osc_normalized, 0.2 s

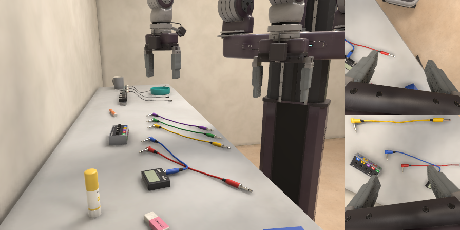R 368 -297 244, 0 0 -100, 0 100 0, 94. L 407 77 218, 0 0 -100, 0 100 0, 94. Camera 1051 243 332, -78 -57 -25, -59 81 -2

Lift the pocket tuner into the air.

[0.000, 0.000, 0.000, 0.000, 0.000, 0.000, -1.00, 0.000, 0.000, 0.000, 0.000, 0.000, 0.000, -1.00]
